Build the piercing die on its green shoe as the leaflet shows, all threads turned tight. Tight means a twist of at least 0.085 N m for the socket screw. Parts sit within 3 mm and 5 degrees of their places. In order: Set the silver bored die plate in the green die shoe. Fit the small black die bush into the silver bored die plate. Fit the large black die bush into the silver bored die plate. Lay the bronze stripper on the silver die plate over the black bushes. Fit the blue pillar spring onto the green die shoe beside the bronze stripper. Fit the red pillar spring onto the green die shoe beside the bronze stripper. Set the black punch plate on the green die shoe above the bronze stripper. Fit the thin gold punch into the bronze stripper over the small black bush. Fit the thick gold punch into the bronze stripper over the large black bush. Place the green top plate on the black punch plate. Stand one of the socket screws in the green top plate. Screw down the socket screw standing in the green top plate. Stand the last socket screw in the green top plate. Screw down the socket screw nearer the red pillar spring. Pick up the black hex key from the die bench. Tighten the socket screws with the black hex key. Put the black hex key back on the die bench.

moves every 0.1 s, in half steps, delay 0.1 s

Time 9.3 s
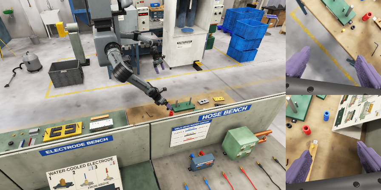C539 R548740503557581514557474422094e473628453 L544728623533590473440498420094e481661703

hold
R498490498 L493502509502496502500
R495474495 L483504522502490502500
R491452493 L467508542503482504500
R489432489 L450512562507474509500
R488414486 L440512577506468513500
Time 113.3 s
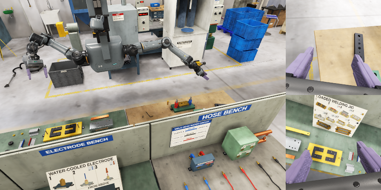C539 R309666502516581443423474441094e282632613 L669749624578562495493500400080e555662645

hold
hold
B501501500
B506504499
B515510498
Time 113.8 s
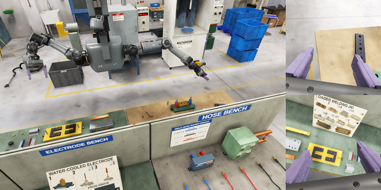C539 R309666502516581443423474441094e283632612 L669750624579562495493500400080e556662644

B526518497
B536525496
B543530495
B548533494
B551534494
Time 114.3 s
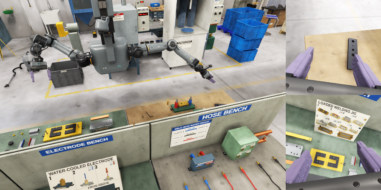C539 R324666490515581443423474442094e302632599 L686749606579561494492500400080e575662626

B551534494
B548533494
B543529495
B536524496
B528519497
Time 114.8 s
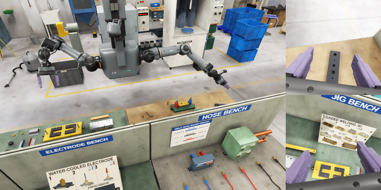C539 R346666472514581442421474444094e325632582 L711749580579561492490500401080e599662603

B518512498
hold
hold
hold
hold
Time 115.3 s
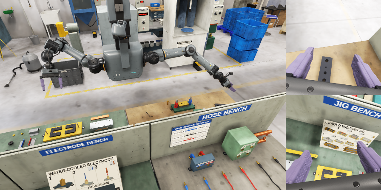C539 R351666467513581443421474445094e329632579 L715750574578562492489500401080e603662599

hold
hold
hold
hold
R500502500 L500502500
R500510500e500510500 L500510500e500510500
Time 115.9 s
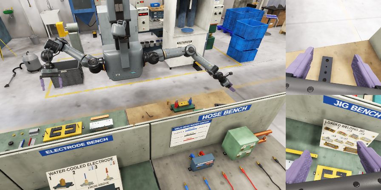C539 R351666467514581442421474445094e329632579 L716749574578562492489500401080e603662599

R500520500e500522500 L500520500e500520500
R500530500e500532500 L500532500e500532500
R500538500e500538500 L500538500e500538500
R500548500e500544500 L500548500e500546498
R500552500e498548502 L500552500e500550498
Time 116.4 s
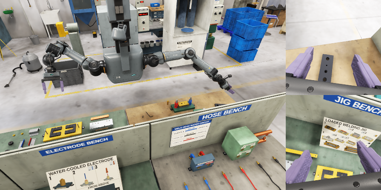C539 R351676467514581443421474444094e329642579 L716759574578562492489500401080e603672599

R500548500e498544500 L500548500e500546500
R500540500e500540500 L500540500e500540500
R500540500e500540500 L500540500e500540500
R500538500e500540500 L500538500e500538500
R500538500e500538500 L500538500e500538500
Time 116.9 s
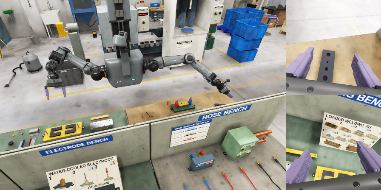C539 R351688467514581442421474445094e329653579 L716771574578562492489500401080e603684599

R500538500e500538500 L500538500e500538500
R500538500e500538500 L500538500e500538500
R500538500e500538500 L500538500e500538500
R500538500e500538500 L500538500e500538500
R500540500e500538500 L500540500e500540500
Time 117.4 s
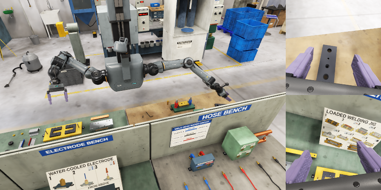C539 R351698467514581442421474445094e329664579 L716782574578562492489500401080e603694599

R500538500e500538500 L500538500e500538500
R500536500e500538500 L500536500e500536500
R500536500e502538500 L500536500e500536502
R502540500e500540500 L500540500e500540500
R500540500e500540500 L500540500e500540500
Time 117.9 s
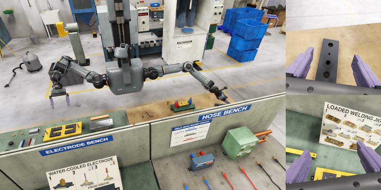C539 R351709467514581442421474445094e329675579 L716792574578562492489500401080e603705599

R500540500e500540500 L500540500e500540500
R500538500e500540500 L500538500e500538502
R500530500e502536500 L500532500e500532502
R500522500e502528498 L500522500e500524502
R500512500 Le500512502
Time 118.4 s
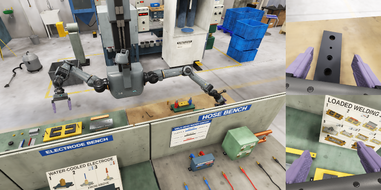C539 R351718467514581442421474444094e329684579 L716802574578562492489500401080e603714599

L500502500
hold
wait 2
L500502500
L503508504
L505516509500498500500
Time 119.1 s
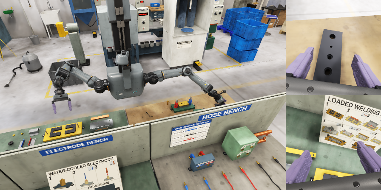C539 R351719467514581442421474445094e329685578 L716802574578561492489500401080e603715599

L503524508
L501528504
L500524500
L500516500
hold
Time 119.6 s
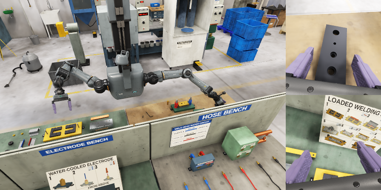C539 R351719467514581442421474445094e329685578 L716808575578562492490500400080e603720598

L500504500
L500502500500500500460
L500500500500500500460
L500500500500500500460
hold
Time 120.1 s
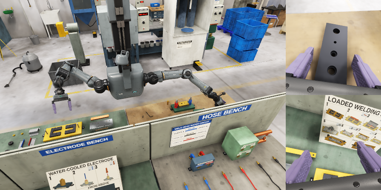C539 R351719467514581442421474445094e329685578 L717809575578562492490500400080e603721598

L500500500500500500460
L500500500500500500460
L500500500500500500490
L500500500500500500490
L500500500500500500490
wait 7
L500500502
hold
hold
L496484503
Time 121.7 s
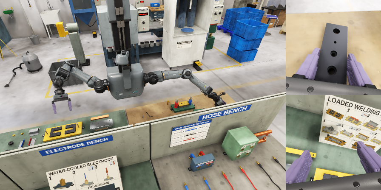C539 R351719467514581442421474445094e329685579 L717809575578562493490500400056e603721597

L489468509500498500500
L469458524500492498500
L447456540499490496500
L425462551498488498500
L416474558500486498500
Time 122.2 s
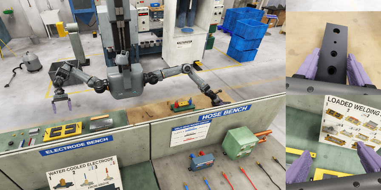C539 R351718467514581442421474445094e329685578 L703803583578562498497500400056e600703603

L414482558500486498500
L414488556500488498500
L416488556500488498500
L416488558500486498500
L414490560500486498500e478462517
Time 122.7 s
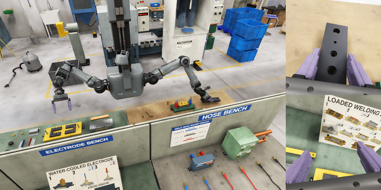C539 R351718467514581442421474445094e329685579 L678802598578562508510500401056e594688606

L414492560500486498500
L414496558500486498500
L419500554500486498500
L432510546500488498500
L449518536500492498500
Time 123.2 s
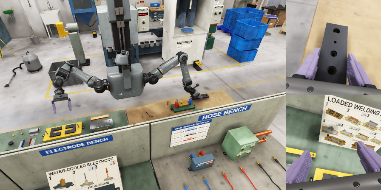C539 R350718467514581442421474445094e329685579 L654804613576562518522500403056e591682609

L475520519500496498500
L495514507
L504504500
hold
hold
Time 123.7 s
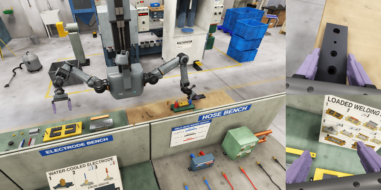C539 R351718467514581442421474445094e329685579 L650809615576562519524500403056e592685608

hold
L504500500500500498514
hold
hold
hold
hold
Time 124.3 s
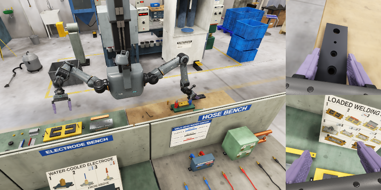C539 R351719467514581442421474445094e329685579 L651809615577561519524500403063e593686608

hold
L496500500
L498486500
L500474500500500502510
L500470500497500512500
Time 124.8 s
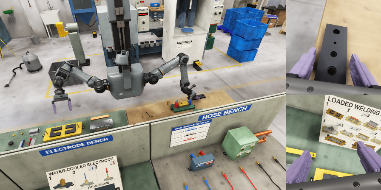C539 R351719467514581442421474445094e329685579 L651806615577561519524500403077e591683609

L498476498495498522500
L496488498492498531500
L494500499490500535500
L496504501492500531500
L498502500495500522500
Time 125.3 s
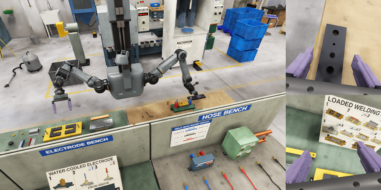C539 R351719467514581442421474444094e329685579 L650803615559579515525500403080e586674609

L498500498497500512500
L498500500500500504500
hold
hold
L500516500
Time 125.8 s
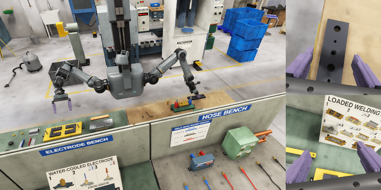C539 R351719467514581442421474445094e329685579 L650803615553584514525500403080e586674609

L498530500500502500500
L498530500
L500522500
L500514500
hold
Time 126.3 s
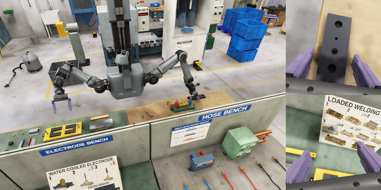C539 R351719467514581442421474445094e329685579 L650809615553584513524500403080e589679609

hold
L500498500500500500460
L500498500500500500460
L500500500500500500460
L500500500500500500460
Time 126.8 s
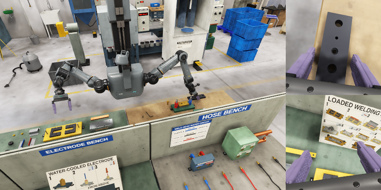C539 R351719467514581442421474445094e329685579 L650810615553584513524500403060e589679609

L500500500500500500460
L500500502500500500490
L500500502500500500490
L500500502500500500490
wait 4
R500498502 L500498502
R500494502 L500494502
R500486500e500486500 L500486502e497486506
R500480500e500476500 L502474500e497476506
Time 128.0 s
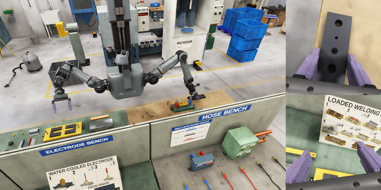C539 R351718467514581442421474445094e329684579 L649810615553584513524500403056e589678609

R502476500e500470500 L506462501e498466502
R504470500e500468500 L504450499e494456501
R502462500e500462500 L502444500e492450501
R502456500e500458500 L502444500e492448501
R502450500e502454498 L502442500e492446499
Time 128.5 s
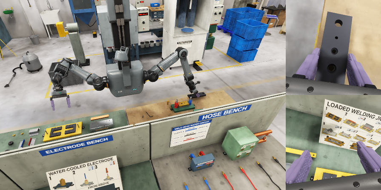C539 R350708467514581442421474445094e329674579 L649800615553584513524500403056e588667610

R502454500e502456498 L504444499e494448499
R502462500e500460500 L502450500e496454500
R502466500e500462500 L502454500e498458502
R502464500e500462500 L502454502e498456502
R502462500e500460500 L502452500e498456500
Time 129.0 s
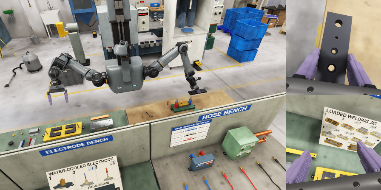C539 R350696467514581442421474445094e329662578 L649787615553584513524500403056e587656610

R502460500e500460500 L502452500500500498500e498454500
R502458500e500460500 L502450500e496454500
R502460500e500462500 L502452500e496456500
R502464500e500462500 L502454500e496456501
R502466500e500462500 L502454500e498458502
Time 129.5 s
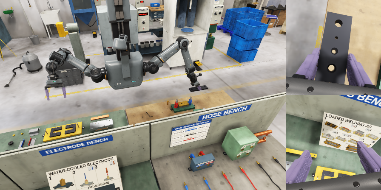C539 R350685467514581442421474445094e329651578 L649776615553584513524500403056e587645610

R502464500e500462502 L502454502e498456500
R502464502e500462500 L502454500e498456500
R502460502e500460500 L502450500e496454500
R502460500e500460500 L502450500e496454500
R502462500e500460500 L502452500e496456500
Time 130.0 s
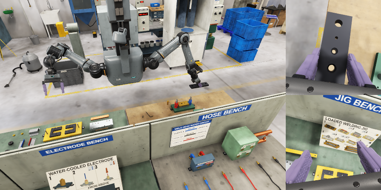C539 R350674467514581442421474445094e329640578 L649765615553584513524500403056e587633609

R502462500e500460500 L500454500e498456502
R502462500e500460500 L502454500e498456502
R502464500e500462500 L502454500e498456500
R502464500e500462500 L502454500e498456500
R502460500e500460500 L502450500e496454500
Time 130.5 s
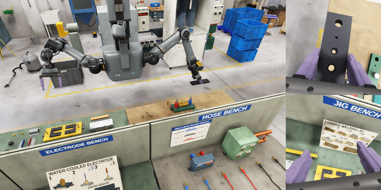C539 R351663467514581442421474445094e329629579 L649755615553584513524500403056e588623609

R502462500e500460500 L502452500e496454500
R502460500e500460500 L502450500e496454501
R502462500e500460500 L500454500e498456502
R502462500e500460500 L500452502e498456500
R502462500e500460500 L502452500e498454500
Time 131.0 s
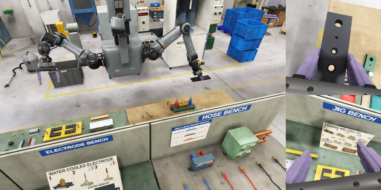C539 R351652467514581442421474445094e329618578 L649744615553584513524500403056e588612610

R500458500e500458500 L502448500e496452500
R500460500e500460500 L502450500e496454500
R502462500e500460500 L502452500e496456500
R502462500e500460500 L502452500e496456501
R502462500e500462500 L502452500e498456502
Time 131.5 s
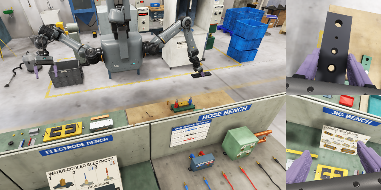C539 R351641467514581442421474445094e329607578 L649732615553584513524500403056e587600610

R502462500e500460500 L500452500e496454500
R502462500e500460500 L500452500e498456500
R502462500e500460500 L502454500e498456500
R502468500e498464500 L502458502e500460500
R500474500e498468502 L502464500e502464500
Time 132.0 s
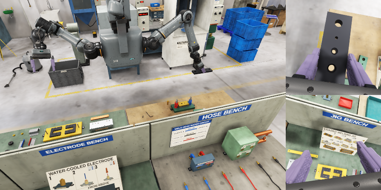C539 R351630467513581442421474445094e329596578 L649722615553584513524500403056e588590609

R500480500e498474502 L500470500e502472500
R502486500 L500478500
L502484500
hold
hold
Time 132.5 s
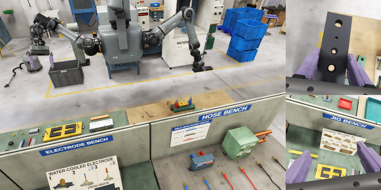C539 R351626467514581442421474444094e329593579 L649718615553584513524500403056e588587609

hold
L491502495
L481514490
L464532479
L457544474
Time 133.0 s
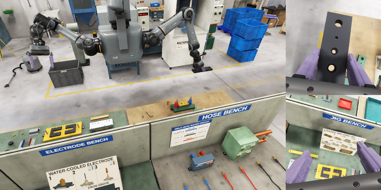C539 R351626467514581442421474445094e329593579 L646721613553584513524500403056e590590609

L446556467
L442560465
L440562464
L440562466
L438562466
